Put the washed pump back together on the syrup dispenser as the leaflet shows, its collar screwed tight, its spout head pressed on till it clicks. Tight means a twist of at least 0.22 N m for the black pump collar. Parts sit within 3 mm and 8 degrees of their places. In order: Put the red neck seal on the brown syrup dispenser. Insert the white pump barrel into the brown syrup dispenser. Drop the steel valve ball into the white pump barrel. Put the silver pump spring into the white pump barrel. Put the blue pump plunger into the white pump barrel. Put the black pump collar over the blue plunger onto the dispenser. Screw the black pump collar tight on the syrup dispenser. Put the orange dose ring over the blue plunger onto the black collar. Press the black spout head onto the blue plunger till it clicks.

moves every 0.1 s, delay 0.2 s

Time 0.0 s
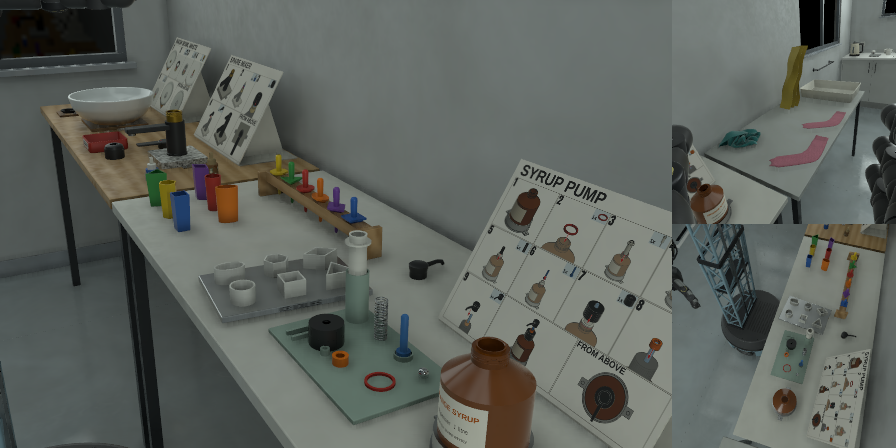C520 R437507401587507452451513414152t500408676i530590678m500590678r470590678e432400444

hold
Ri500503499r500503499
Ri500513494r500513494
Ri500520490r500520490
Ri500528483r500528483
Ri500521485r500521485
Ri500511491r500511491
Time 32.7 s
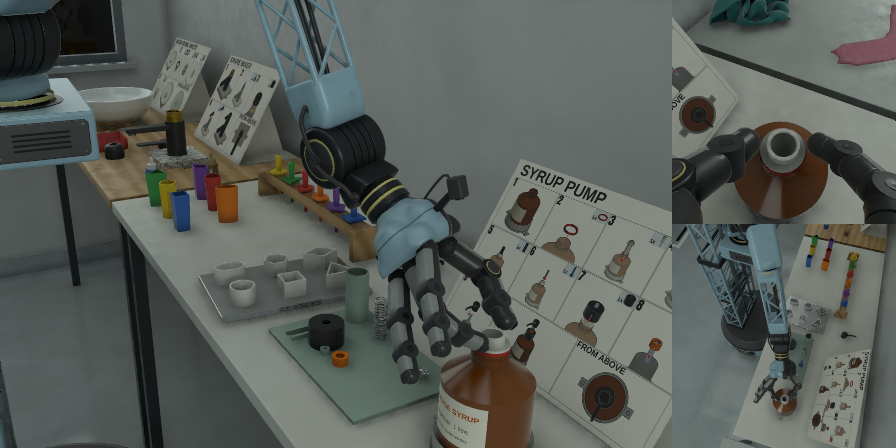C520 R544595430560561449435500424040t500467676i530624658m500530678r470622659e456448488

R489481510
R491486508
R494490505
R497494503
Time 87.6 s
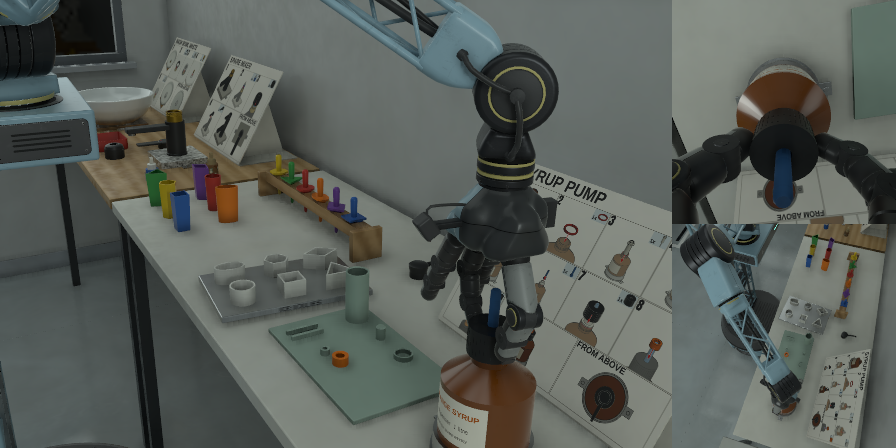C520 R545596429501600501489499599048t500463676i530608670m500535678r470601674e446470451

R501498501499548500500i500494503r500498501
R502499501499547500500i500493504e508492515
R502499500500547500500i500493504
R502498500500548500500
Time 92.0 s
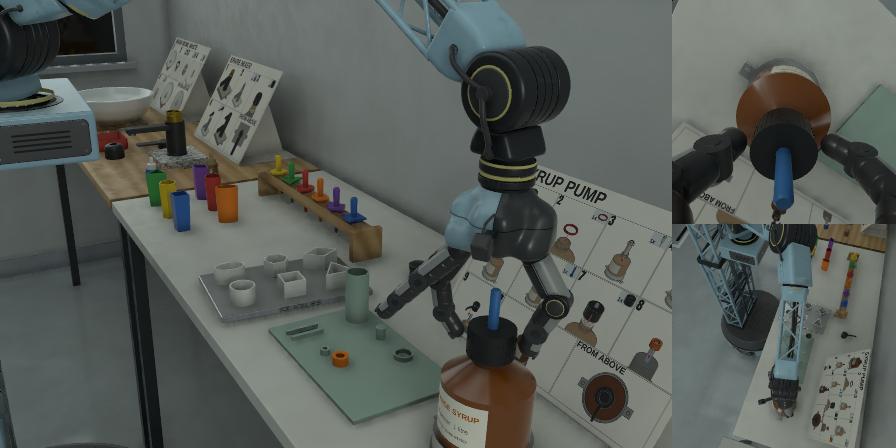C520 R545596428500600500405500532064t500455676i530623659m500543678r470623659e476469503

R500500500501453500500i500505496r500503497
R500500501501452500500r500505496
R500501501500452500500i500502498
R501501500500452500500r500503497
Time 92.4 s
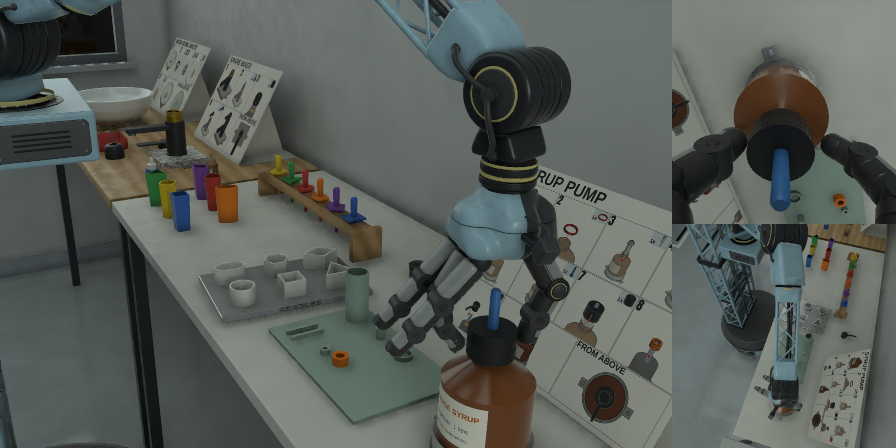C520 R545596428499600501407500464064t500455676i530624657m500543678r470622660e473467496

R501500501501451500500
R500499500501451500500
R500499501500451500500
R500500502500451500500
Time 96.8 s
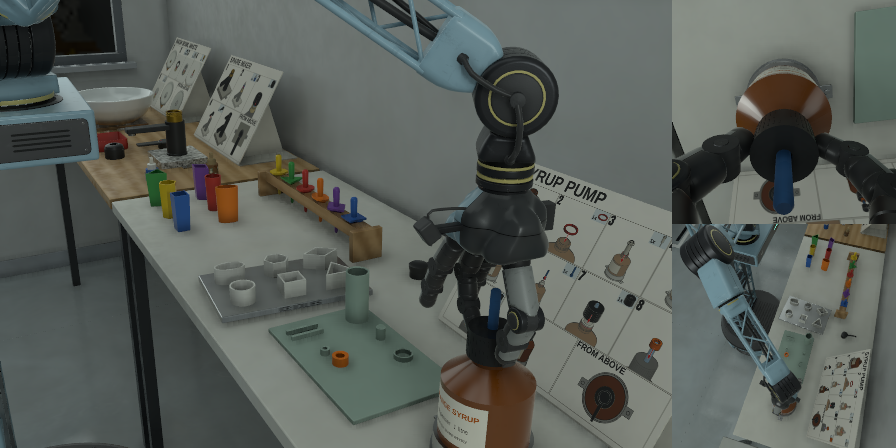C520 R545597429500600500485500599049t500463676i530601674m500535677r470601674e446470451

R502498501500548500500
R503498501499548500500i500498501r500500499
R503498500499548500500
R503498500499548500500r500499500e510494516
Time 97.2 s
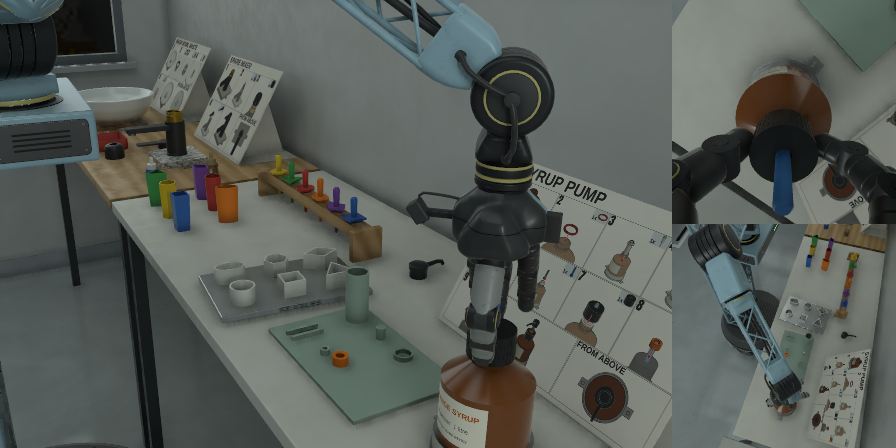C520 R545597429501600500552499585049t500462676i530599675m500534677r470598676e450467457

R503498500499548499500r500497501
R502498499499548499500
R502498498500549500500
R502498498500549500500
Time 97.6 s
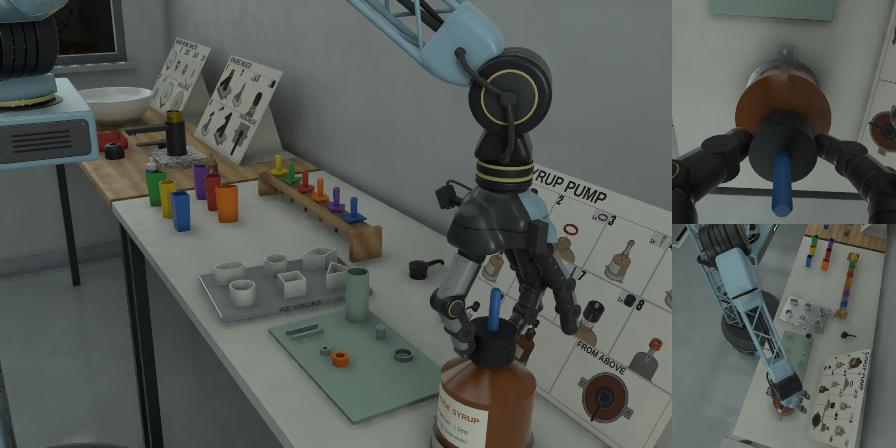C520 R545597430501600500595499532049t500462676i530597676m500534678r470595676e454464464

R502498498499550500500
R501498498499550500500
R501498497500550500500
R500498497500550500500e510500515
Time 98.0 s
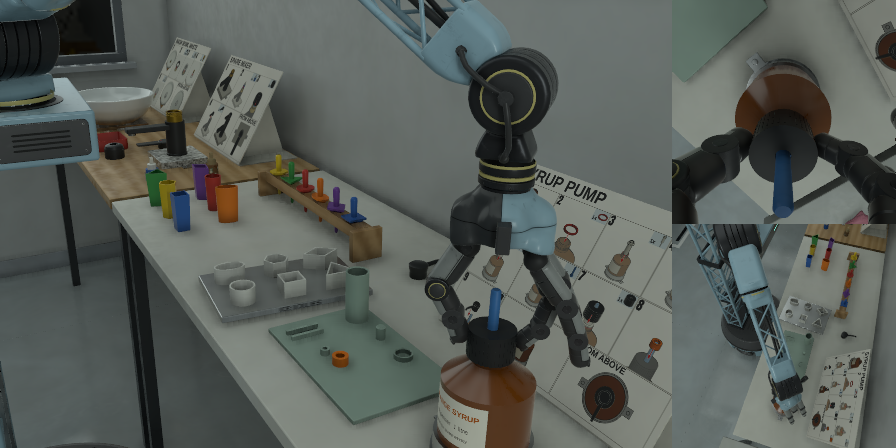C520 R546597430500600499592499462049t500462676i530597676m500534677r470595676e459463472

R500498497499550500500
R500498497499550500500
R499498497500550500500
R499498498500550500500
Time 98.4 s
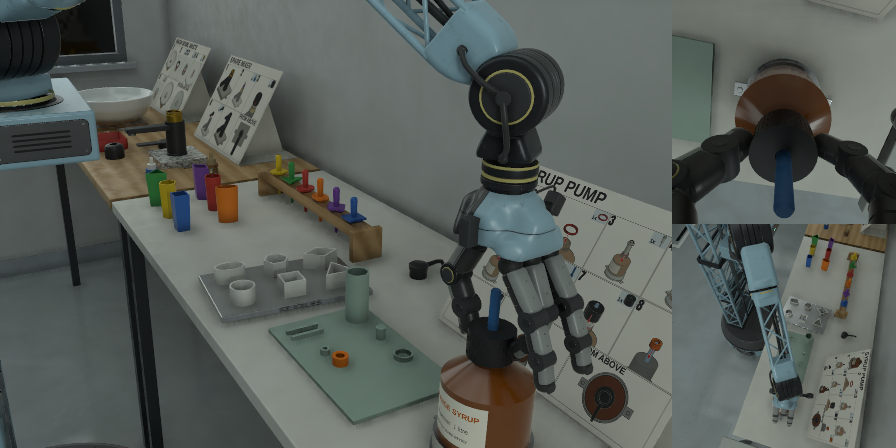C520 R547597429500600499544499410049t500462676i530597676m500534678r470595676e463463479

R498498498500550500500
R498498498500550500500e509502515
R498498498500550501500
R498498499500550501500
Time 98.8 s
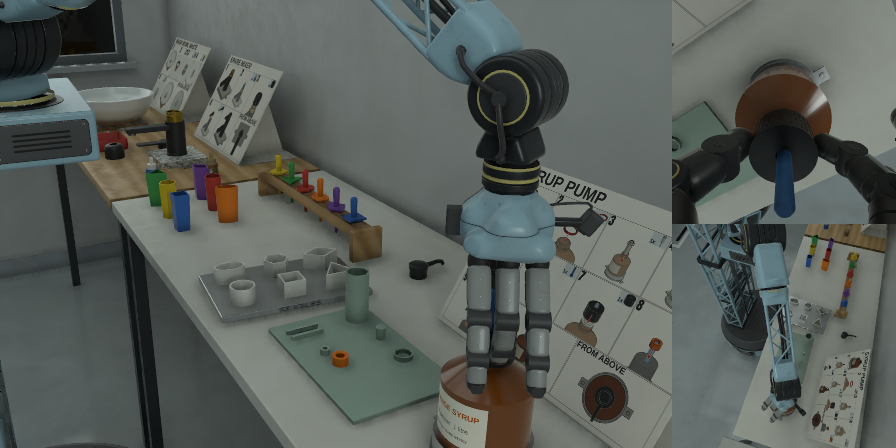C520 R547597429500600500473500404049t500462676i530597676m500534678r470595676e467464486

R498498500500550500500
R497498500500550500500
R498498500500550500500
R498498501500549500500e507503514
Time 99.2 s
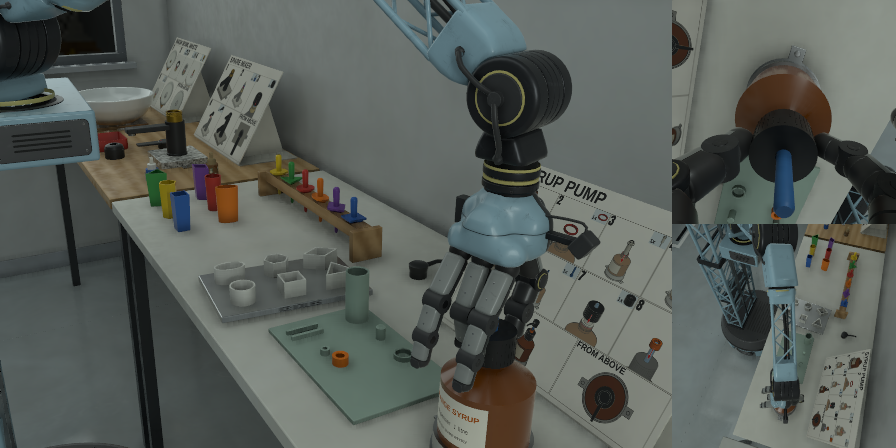C520 R546597428500600500411500455049t500462676i530597676m500534678r470595676e472466493

R498498501500548500500
R498498501500548500500
R499498502500548500500
R500499504500547500500
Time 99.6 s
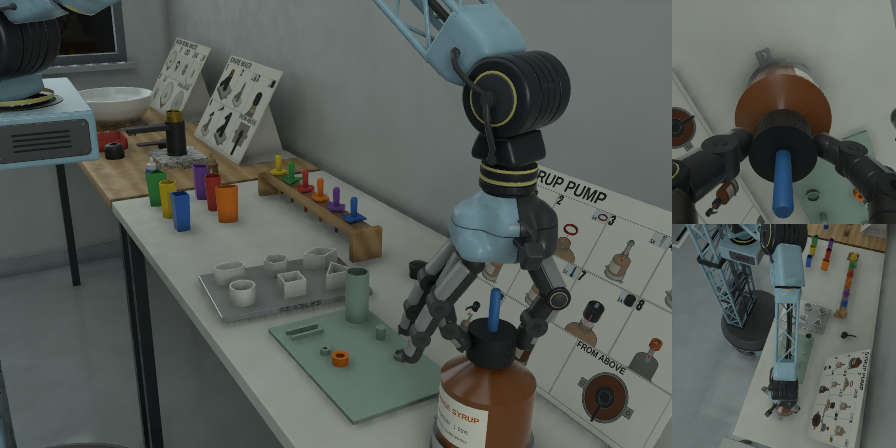C520 R545597428500600501401500515047t500463675i530597676m500533678r470595676e475468499

R501499505500541500500
R502499506500533500500
R503499505500520500500e506506513
R503500504
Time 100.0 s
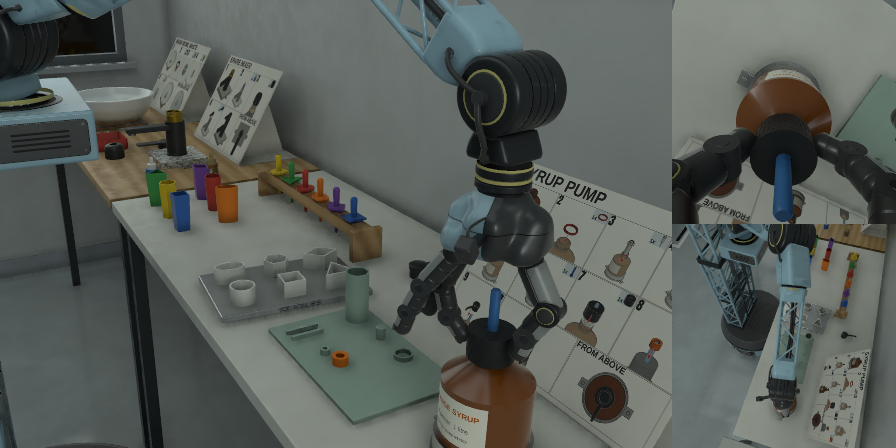C520 R545597428500600500426500567047t500464675i530597676m500534678r470595676e478471505

R503500504
hold
Rt500511498m500483496
Rt500504499m500493499
Rt500499500m500501500
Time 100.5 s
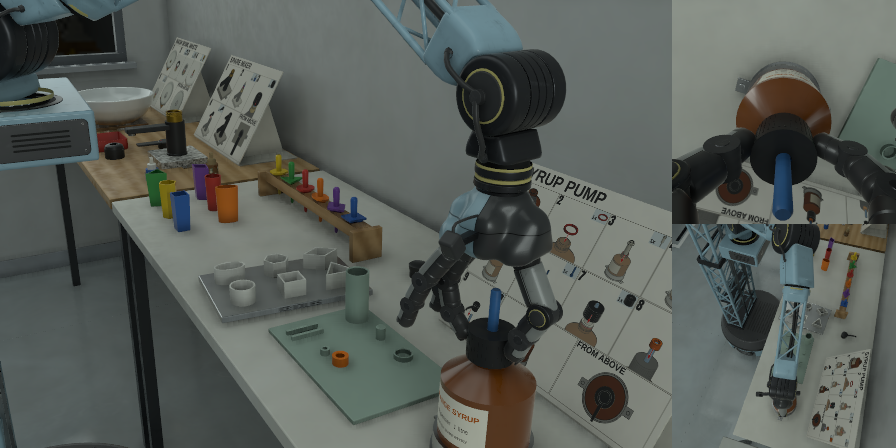C520 R544597428500600500430500571047t500464675i530597676m500534678r470595676e479472506

hold
Rt500499500
Rm500499500
Rt500498500m500501500
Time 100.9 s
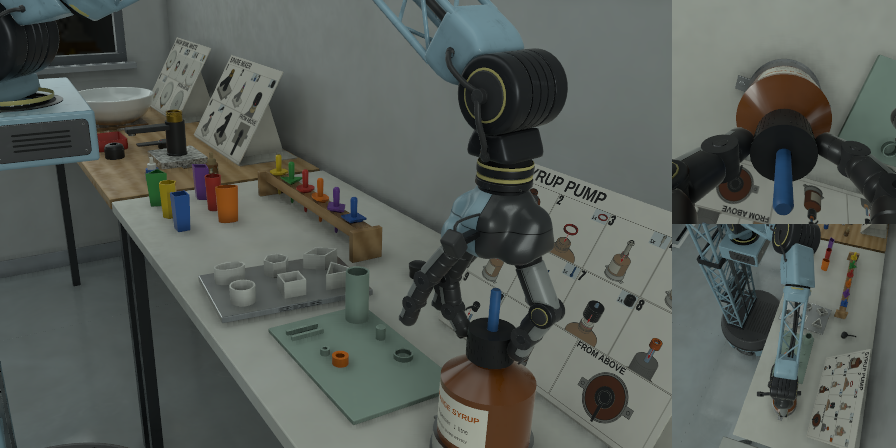C520 R545597429501600500430500572052t500462675i530597676m500537678r470595676e479472507

Rt500494500i500508496m500505500r500509496
Rt500493500i500516491m500506500r500517491
R500500500i500516490r500517490
Rt500498500i500512492m500502500r500516489
Rr500514490
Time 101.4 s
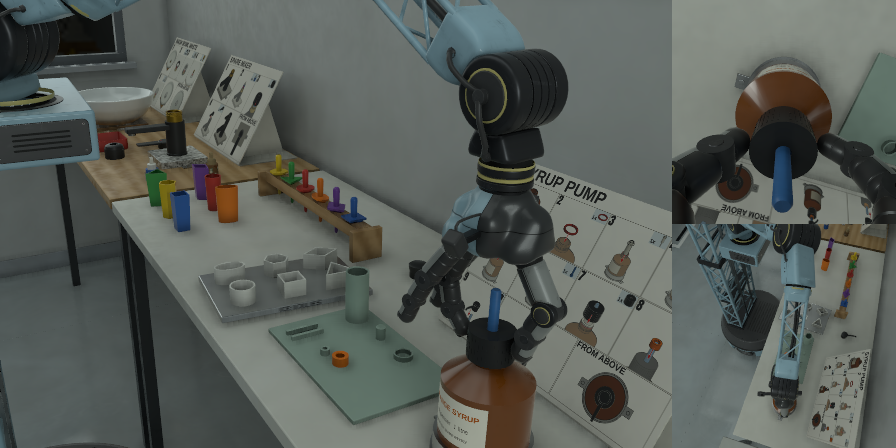C520 R545597429501600500430500572062t500456675i530609670m500542678r470606670e479472507

Ri500506495r500510492
Ri500505496r500506495
Ri500505496r500502498
Rr500503497
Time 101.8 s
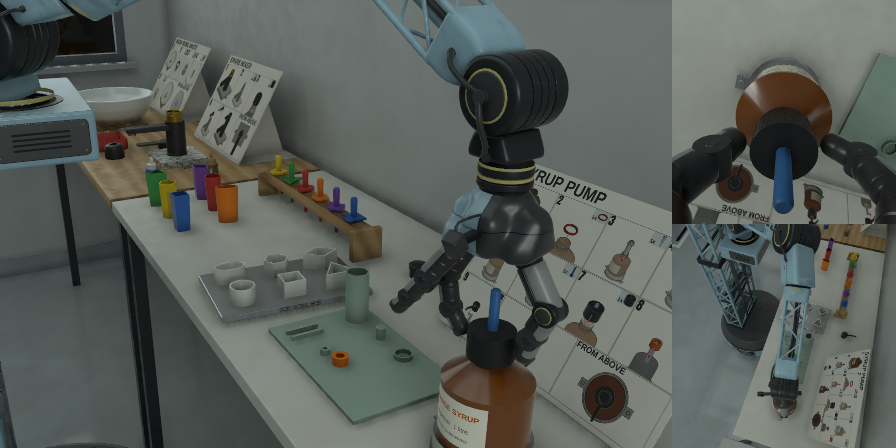C520 R545597429501600500430500572064t500455675i530615665m500543678r470621661e479472507

Ri500505496r500505496
R500499500500499500500i500505495
R500499500500492500500i500505495
R500500500500483500500t500501500i500504496m500499500r500501499
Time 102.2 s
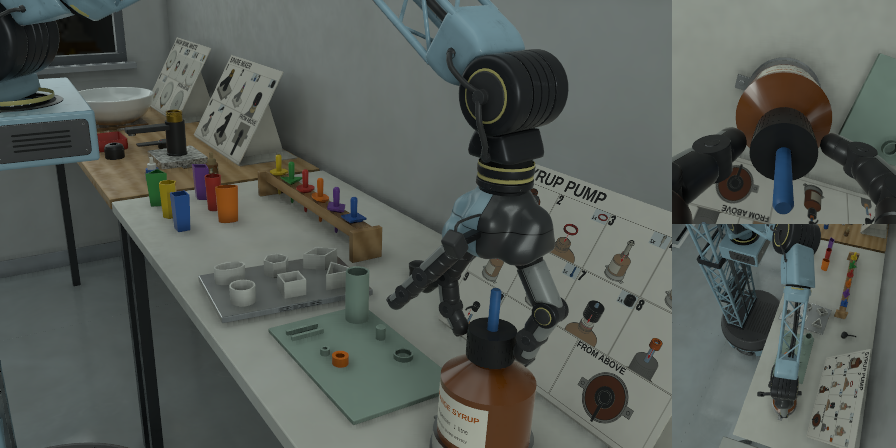C520 R545597429501600500430500572064t500455675i530620661m500543678r470623659e479472507

R500500499500477500500t500505500m500495500
R500500499500477500500t500508500m500492500
R500499499500485500500t500511500m500489500
R500500500500494500500t500501500m500498499
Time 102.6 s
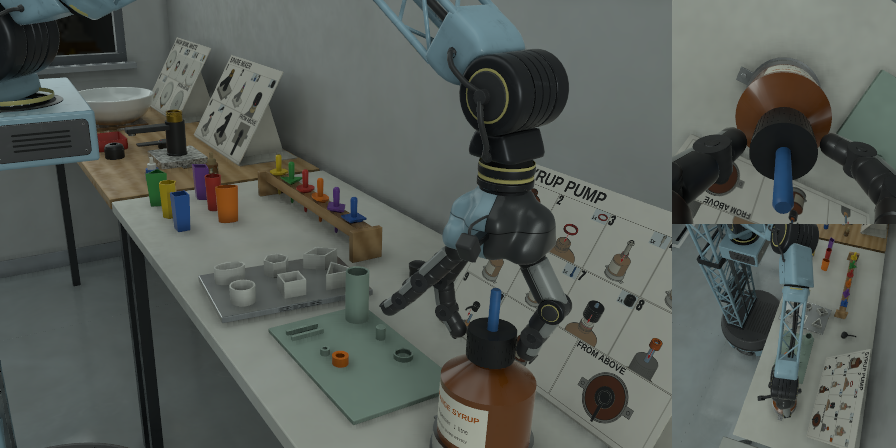C520 R545597429500600500415500552060t500457675i530620661m500540678r470625657e478471504

Rt500504499i500503498m500492498r500497502
Rt500509498i500499501m500483496r500493506
R500499500500501500500t500514497i500495504m500477494r500493506
R500499501500509500500i500491507m500479494r500492506
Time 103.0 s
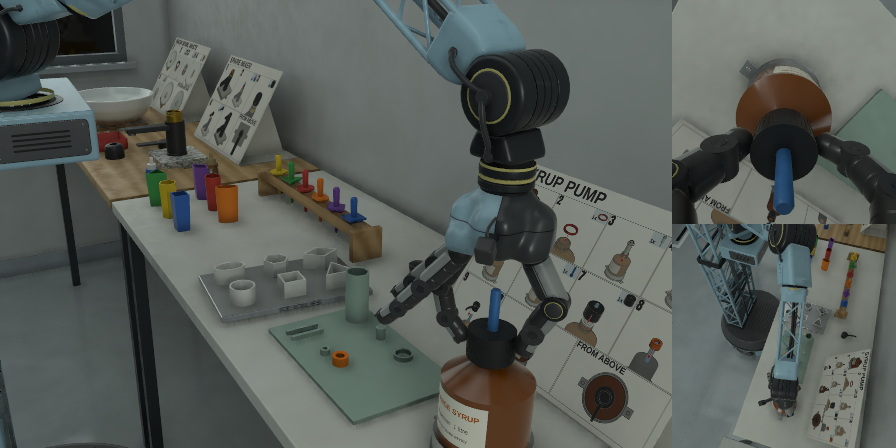C520 R545597428500600500410500544051t500462675i530621660m500536678r470623659e477470503

R500500501500518500500t500515497i500492506m500477494r500492506
R500500501500523500500i500492506r500492506
R499500500500524500500i500492505r500492505
R500500501500517500500i500494504r500492505
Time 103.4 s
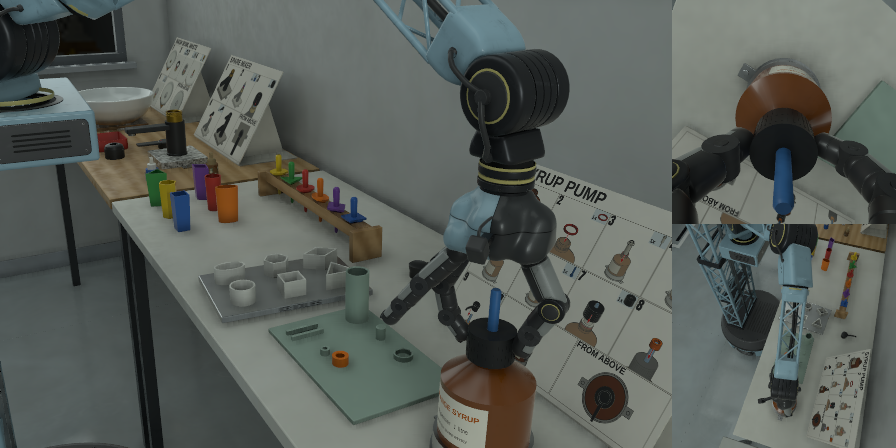C520 R545597429500600500421500561049t500462676i530612667m500535678r470612667e478472505

Ri500497502r500492505
Ri500497502r500492505
hold
Rt500511497i500499500m500482495r500498501
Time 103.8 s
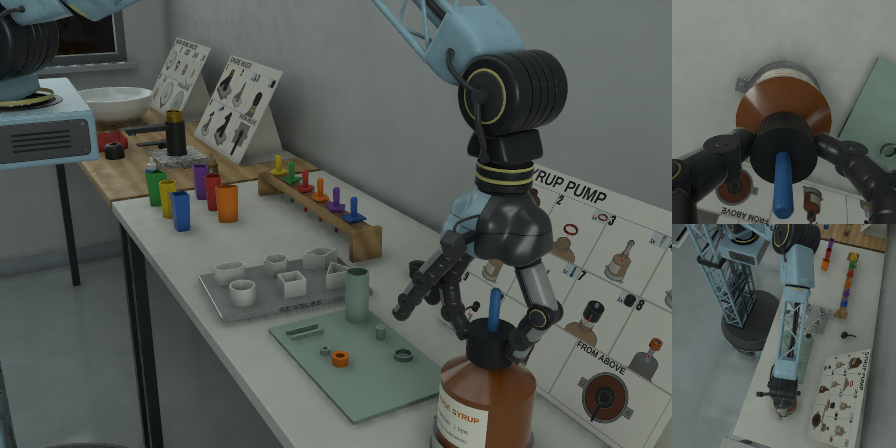C520 R545597428500600500430500571047t500464676i530606671m500534678r470604672e479472506

Rt500504499i500501499m500493499r500502499
Rt500499500i500503499m500500501r500504498
Rm500501500
Rt500499500
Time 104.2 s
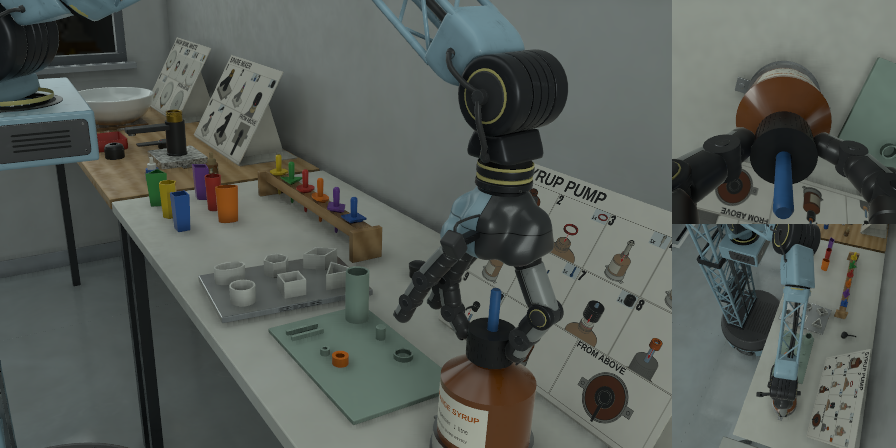C520 R545597428500600500430500571050t500463676i530605672m500536678r470602674e479472507

Rm500500499
Rt500498500m500501500
Rt500494500i500505497m500505500r500506496
Rt500492500i500511492m500506500r500511492
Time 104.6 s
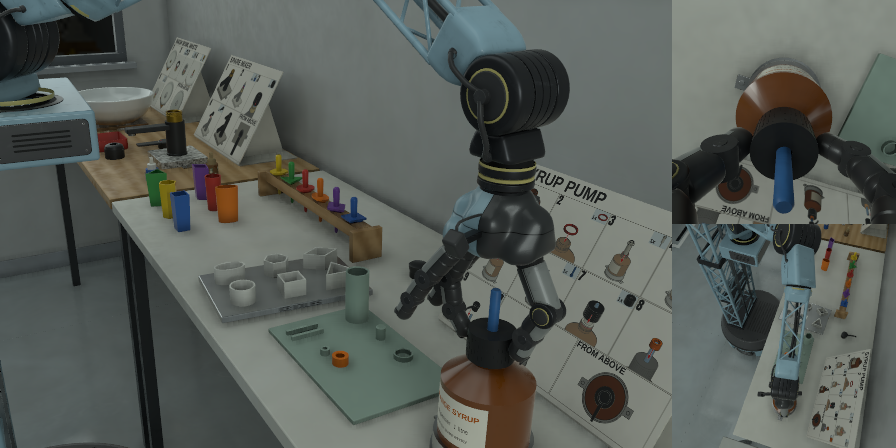C520 R545597429500600500430500572054t500461676i530607671m500538678r470603673e479472507

Rt500495500i500510492m500504500r500512492
Ri500510492r500513490
Rr500511491
Ri500509493r500505495
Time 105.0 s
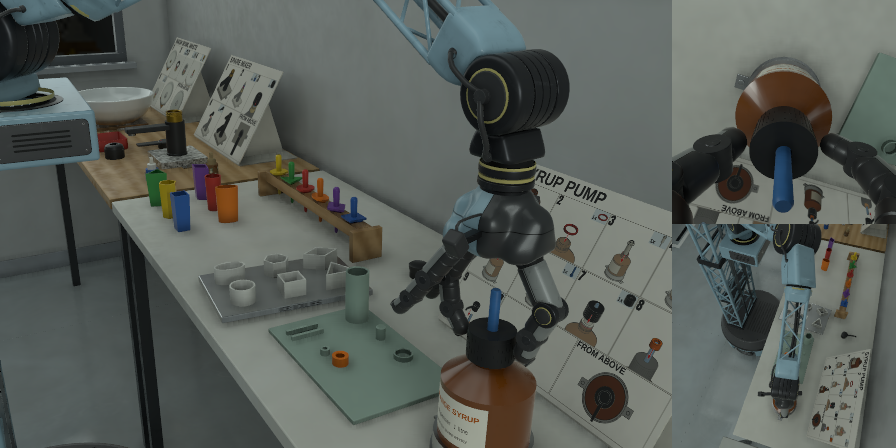C520 R545597429500600500430500572064t500455676i530617664m500543678r470618663e479472507

Rr500508493
Ri500504497r500505496
Rr500505496
Rr500502498
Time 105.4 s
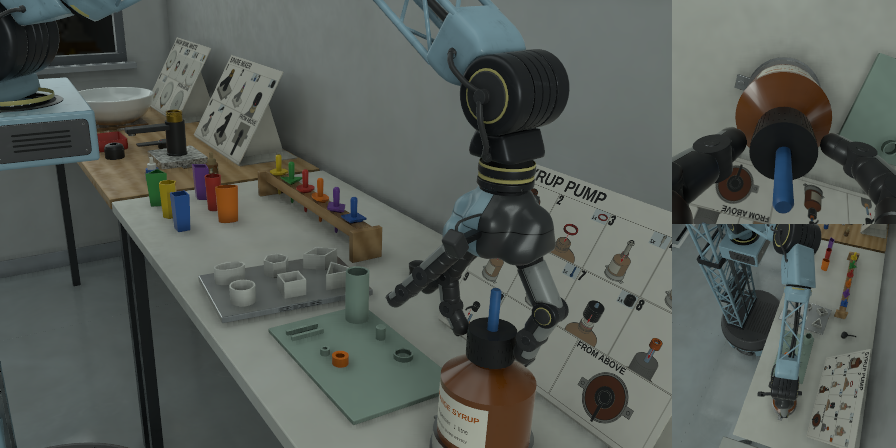C520 R545597429500600500430500572064t500455676i530622659m500543678r470622659e479472507

R500500500500499500500
R500500500500491500500r500502498
R499499499500482500500t500501500m500499500
R499499499500477500500t500505500m500495500
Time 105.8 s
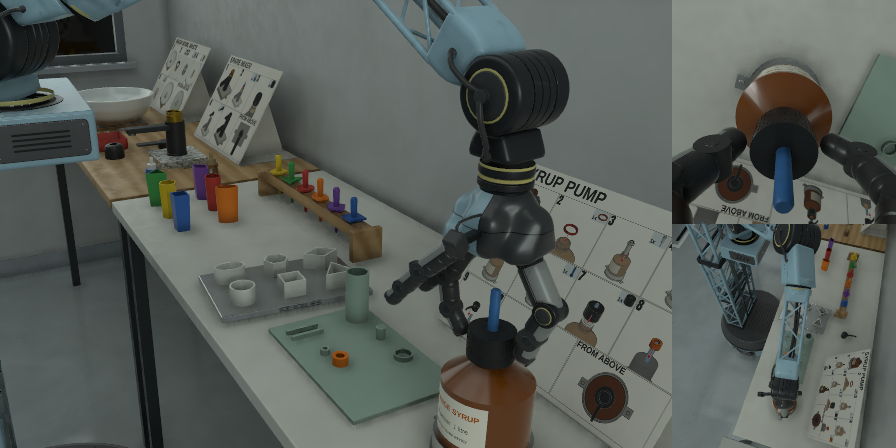C520 R545597429500600500427500568064t500455676i530624657m500543678r470622659e479472506

R500499499500478500500t500508500m500492500
R500500499500485500500t500511500m500489500
R500500500t500502500m500497500r500502498
Rt500505499i500497503m500491498r500500499
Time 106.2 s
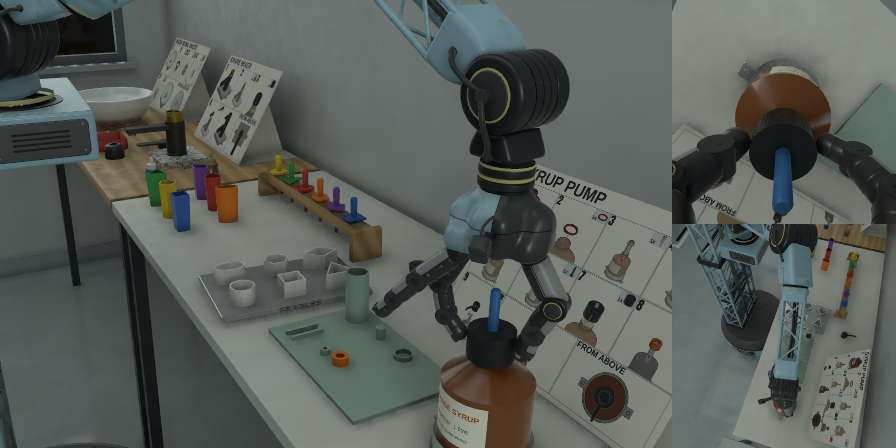C520 R545597428500600500410500545051t500461676i530624657m500536678r470622659e477471504

Rt500510497i500493506m500483495r500497503
R500500500500501500500t500515496i500493506m500478493r500494505
R500500501500509500500i500492506m500479494r500493505
R500500501500518500500t500515497i500492506m500478494r500492506
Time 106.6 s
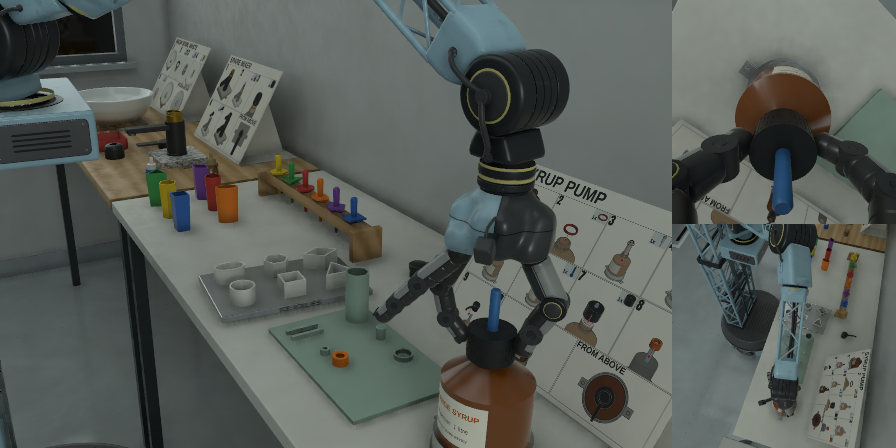C520 R545597428500600500410500544049t500462675i530619662m500534678r470618663e477471504

R500500501500523500500i500492506r500494505
R500500500500524500500i500492505r500493504
R500500501500516499500i500492505r500497502
R502500503500507499500i500492505
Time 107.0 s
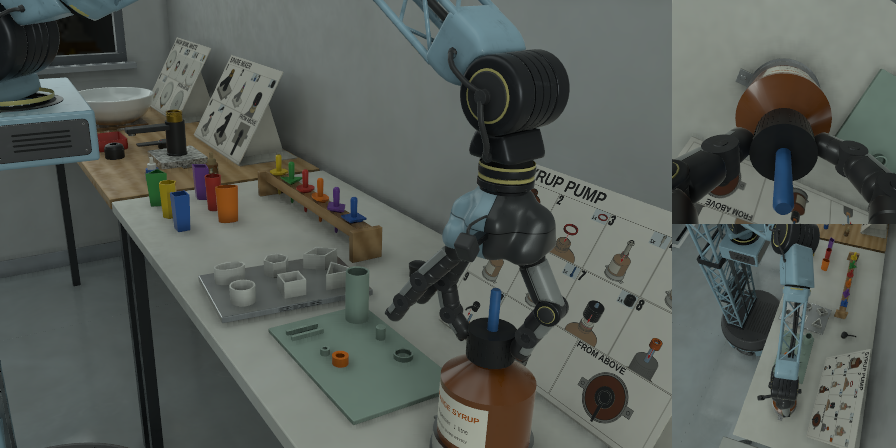C520 R545597428500600500426500567048t500463675i530610669m500534678r470609670e479472506

Ri500492504
hold
Rt500511497i500498501m500482495r500502499
Rt500504499i500503499m500493499r500501500
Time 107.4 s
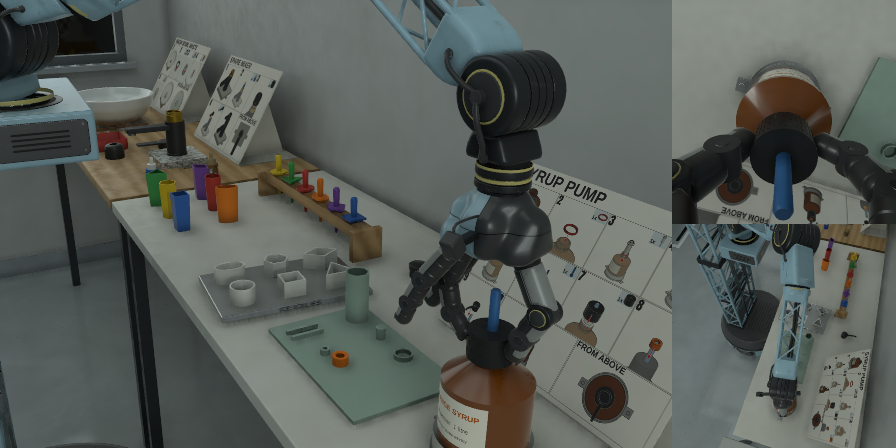C520 R545597428500600500430500571047t500464676i530600674m500534678r470605672e479472507

Rt500499500i500504498m500500501r500499500
Rm500501500r500499501
Rt500499500
Rm500500499
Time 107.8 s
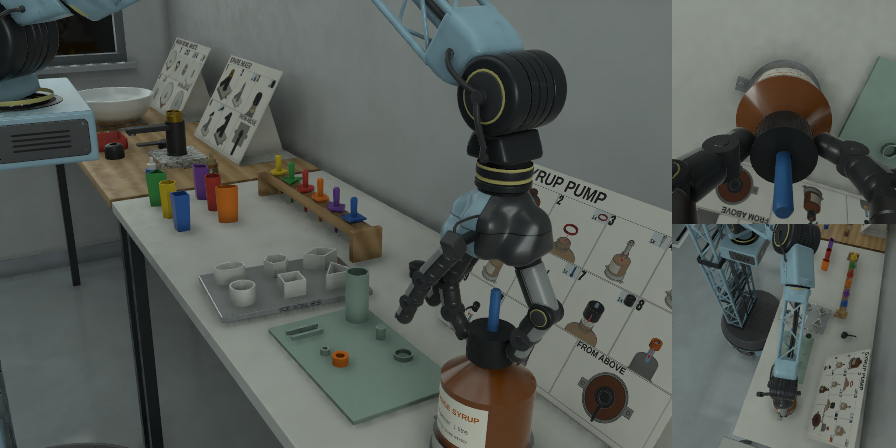C520 R545597429501600500430500572052t500462676i530603673m500537678r470602674e479472507

R500499501t500498500i500502499m500501500r500504497
Rt500494500i500507496m500505500r500509494
Rt500493500i500514491m500506500r500511493
Ri500515489m500504500r500517487
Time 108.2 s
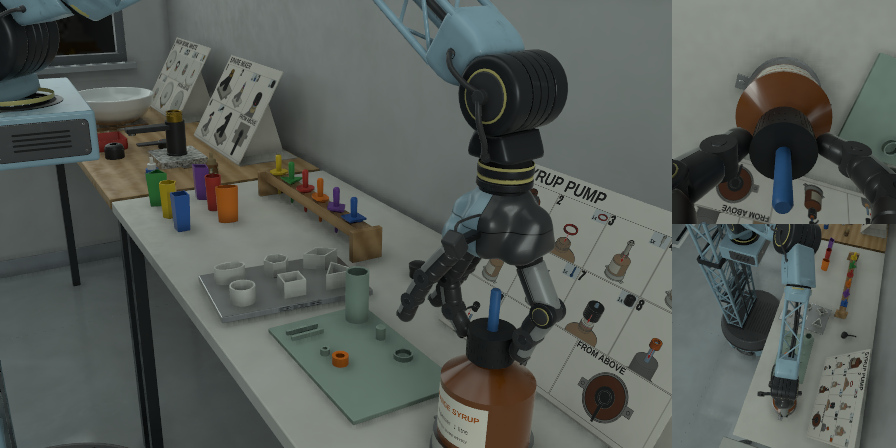C520 R545597429501600500430500572056t500460676i530606671m500539678r470603674e479472507

Rt500498500i500512490r500511491
Ri500508493r500509493
Ri500505496r500509493
Ri500503498
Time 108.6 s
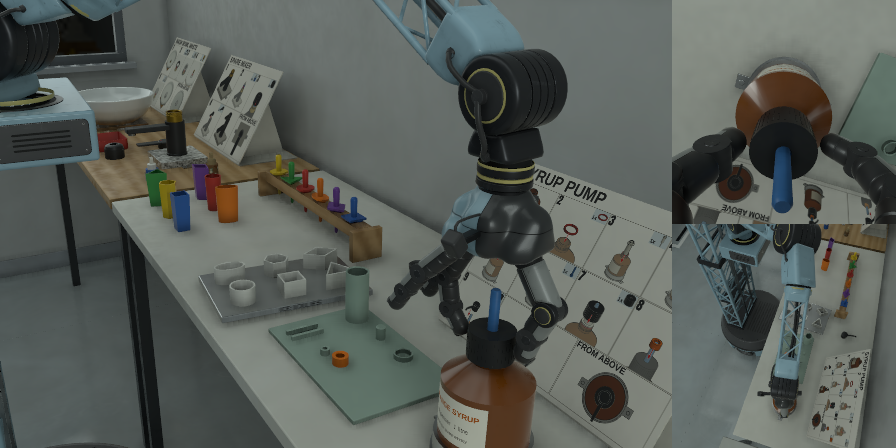C520 R545597429501600500430500572064t500455676i530621660m500542678r470618662e479472507

hold
hold
R500500500500490500500
R500500499500481500500t500502500m500498500
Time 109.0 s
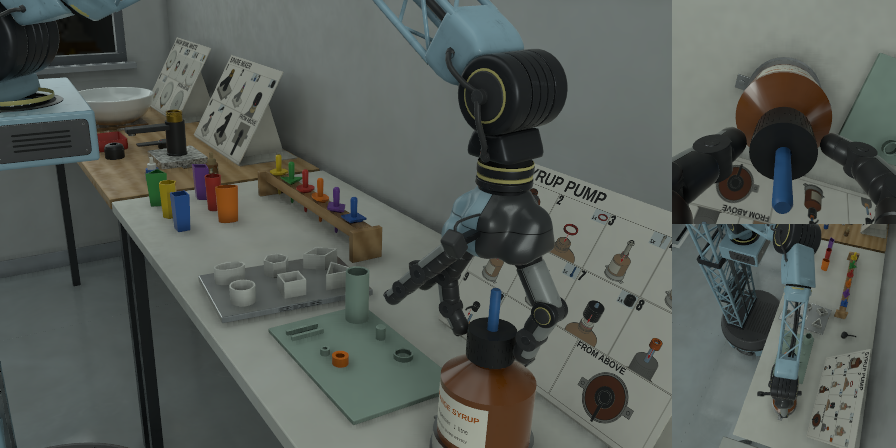C520 R545597429501600500430500572064t500455676i530624657m500542678r470624658e479472507

R500499498500477500500t500505500i500500499m500495500
R500499499500478500500t500508500m500492500
R500500500500486500500t500511500i500501499m500489500
R500500500500495500500t500502500m500497500
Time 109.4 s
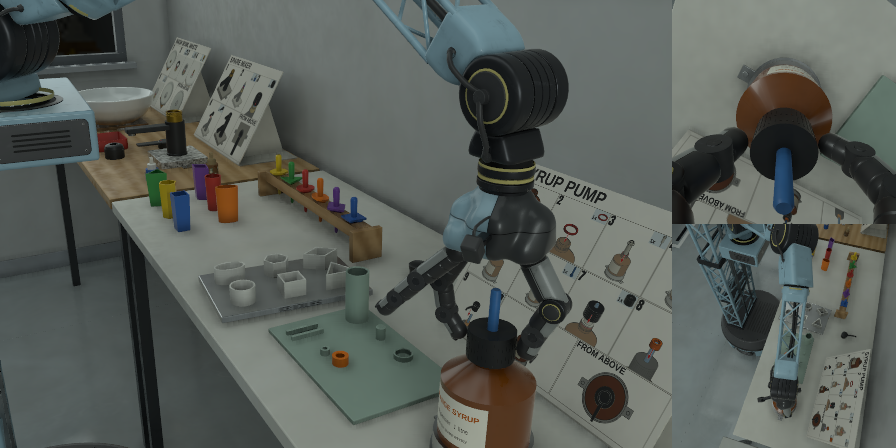C520 R545597428500600500412500548056t500459676i530623658m500538678r470624657e478471504

Rt500505499i500497503m500491498r500498502
Rt500510497i500493506m500482495r500494505
R500500501500501500500t500514496i500493506m500477493r500491508
R500500501500509500500i500492506m500479494r500492507
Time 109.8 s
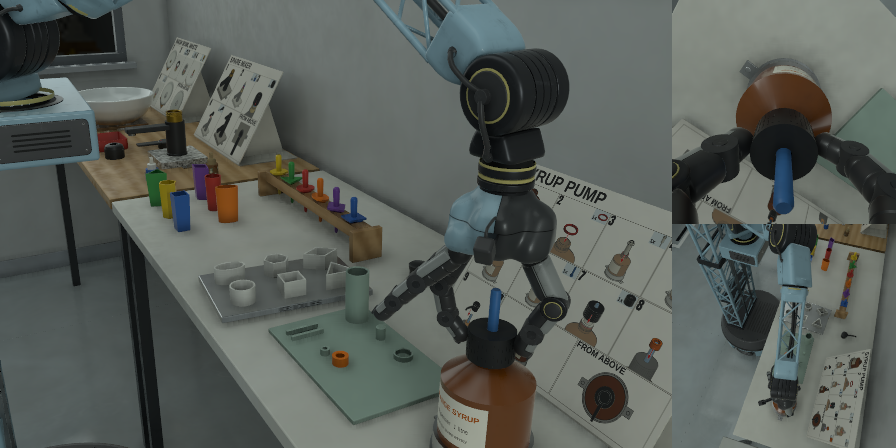C520 R545597428500600500410500544049t500462676i530622659m500535678r470622659e477471504

R500500501500518500500t500515497i500492506m500477494r500492506
R500500501500524500500i500492506r500493505
R499500500500524500500i500492505r500495503
R500500501500516500500i500492505r500499501
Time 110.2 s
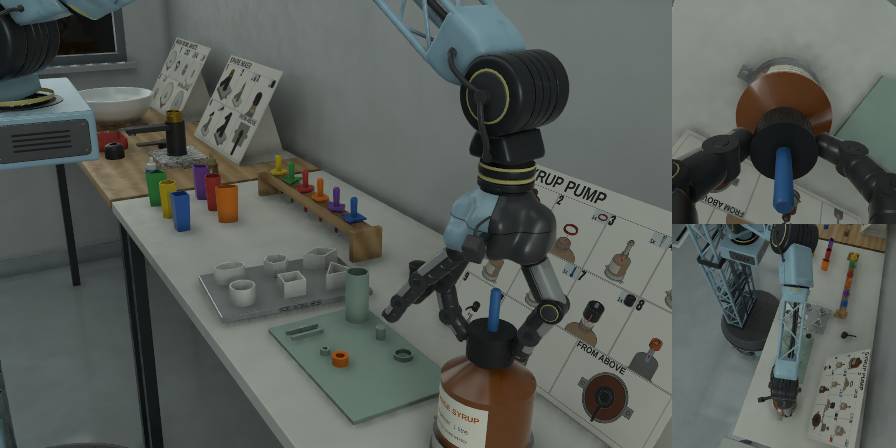C520 R545597428500600500421500562049t500463676i530612667m500535678r470609669e478472506

Ri500492505
Ri500492505
Ri500492504
Rt500510498i500497502m500483496r500501499
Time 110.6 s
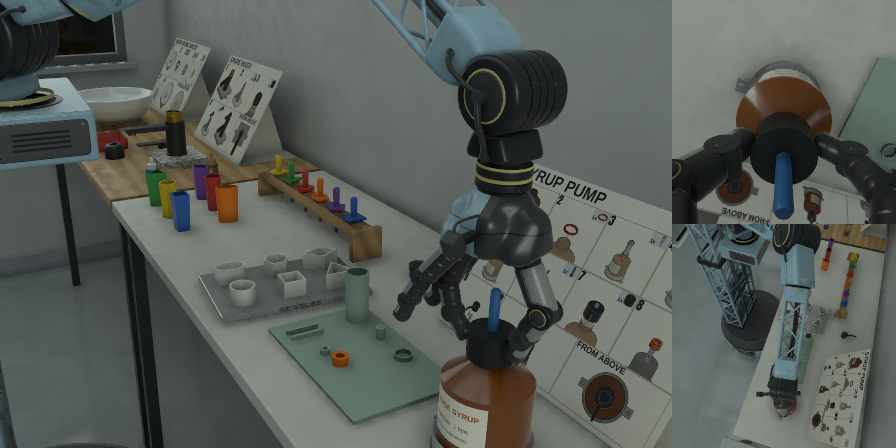C520 R545597428500600500430500571047t500464676i530601674m500535678r470606671e479472507

Rt500503499i500502499m500494499r500501500
Rt500499500i500505497m500501500r500500501
Rr500501499
Rt500499500r500500501
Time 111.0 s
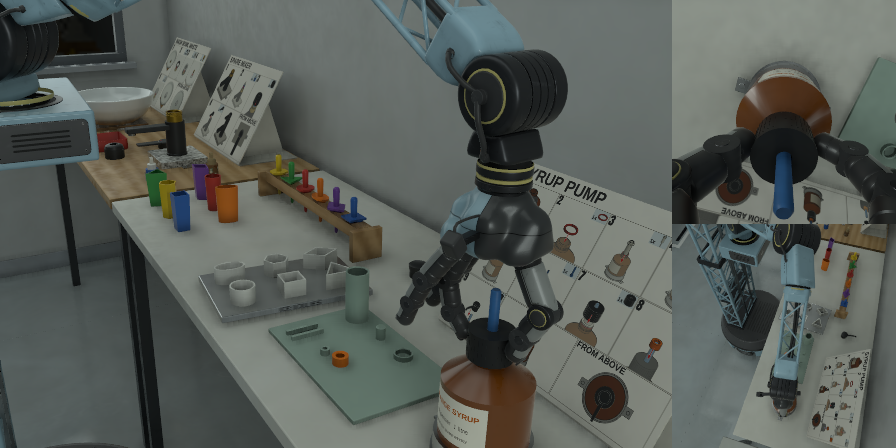C520 R545597428500600500430500571050t500463676i530601674m500536678r470605672e479472507

Rm500499500r500501500
Rt500497500m500502500
Rt500493500i500507496m500506500r500507496
Rt500492500i500513492m500506500r500512491
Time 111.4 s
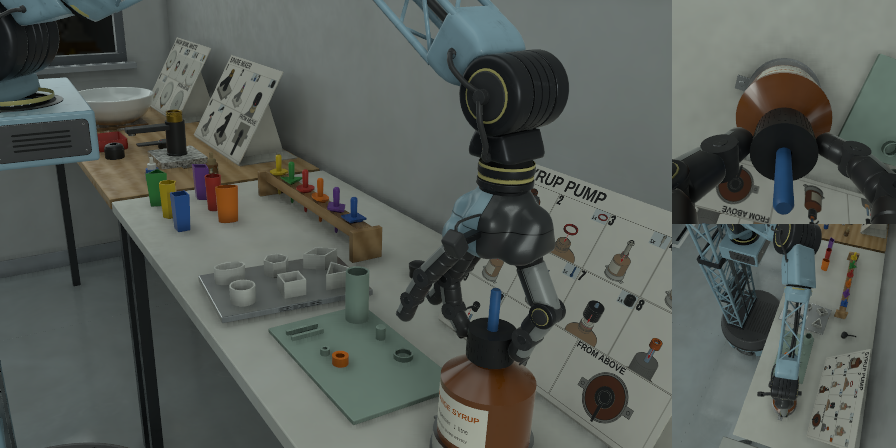C520 R545597429500600500431500572054t500461676i530604672m500538678r470605672e479473507

Rt500495500i500515490m500504500r500509493
Rt500498500i500512490m500501500r500514489
Ri500508493
Ri500506495r500510492
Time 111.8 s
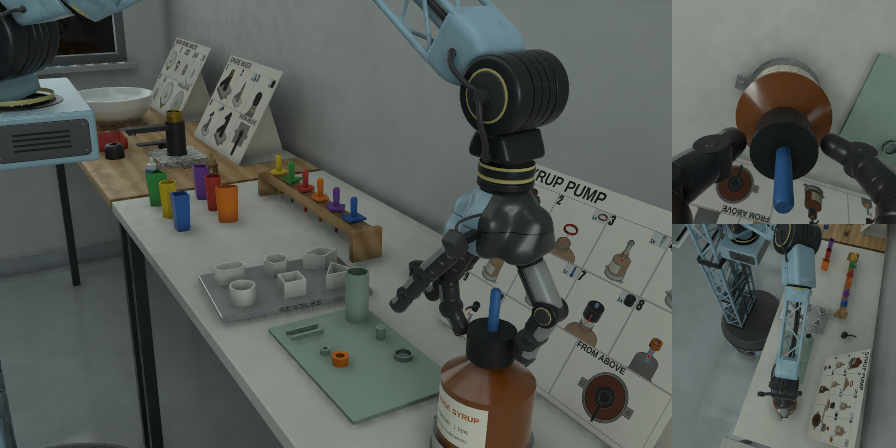C520 R545597429500600500431500572065t500455676i530620661m500543678r470615665e479472507

Rr500507493
hold
R500500500500498500500r500505496
R500500500500490500500
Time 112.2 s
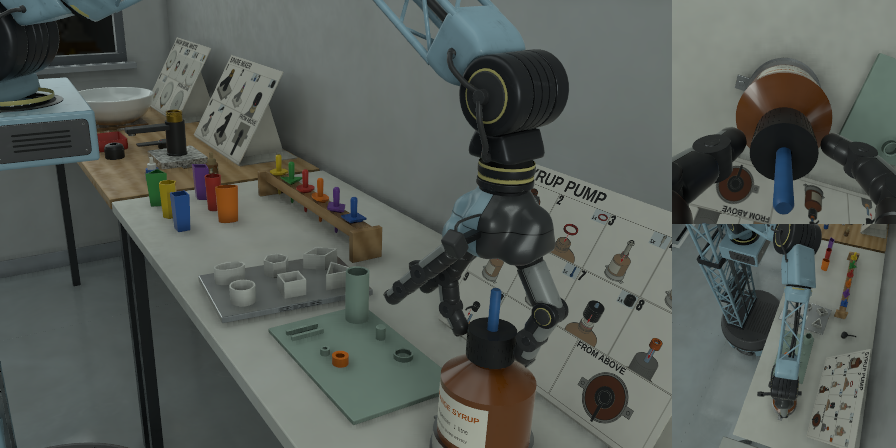C520 R545597429500600500431500572065t500455676i530625657m500543678r470620661e479472507

R500500500500482500500t500502500m500498500
R500499499500477500500t500505500m500495500r500503497
R500499499500478500500t500509500m500491500
R500499499500486500500t500511500m500489500
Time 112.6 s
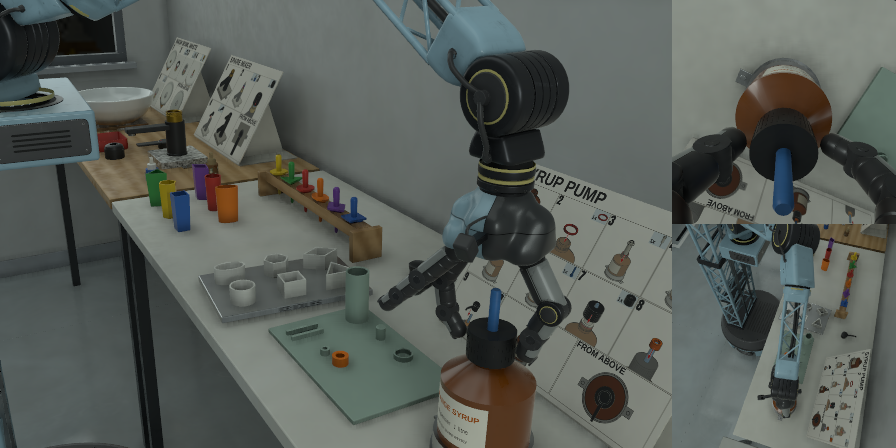C520 R545597429500600500416500555062t500456676i530625657m500541678r470623659e478471505

R500500500t500502500m500497500
Rt500505499i500498502m500490498r500501499
R500500501500500500500t500510497i500494505m500482494r500497502
R500500500500501500500t500514496i500491508m500477493r500494505
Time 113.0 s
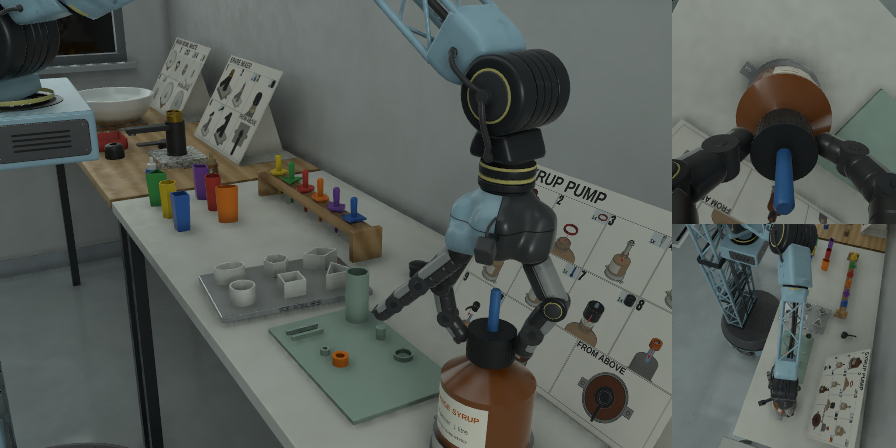C520 R545597428500600500410500544051t500462676i530624657m500536678r470621660e478471504

R500500501500509500500i500492507m500479494r500493505
R500500501500519500500t500515497i500492506m500477494r500495504
R500500501500524500500i500492506r500496503
R499500500500523500500r500494504
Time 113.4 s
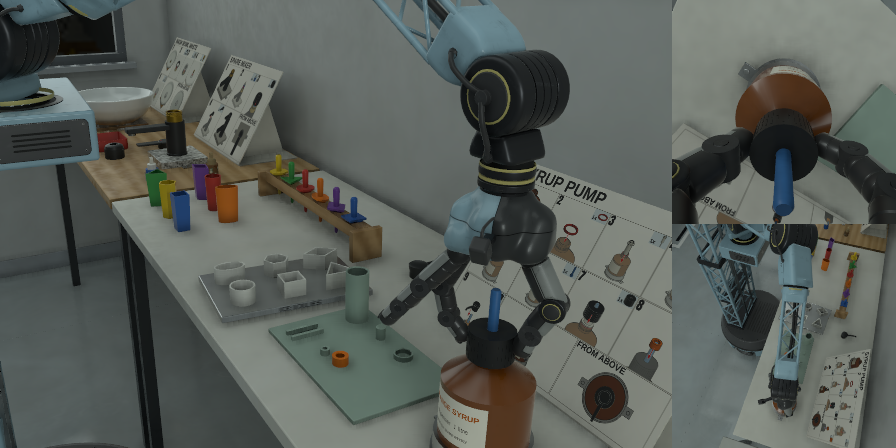C520 R545597429500600500416500555049t500463675i530614666m500535678r470612667e478472505

R500500502500515499500r500497502
hold
R502500503500502500500i500499500r500498501
hold
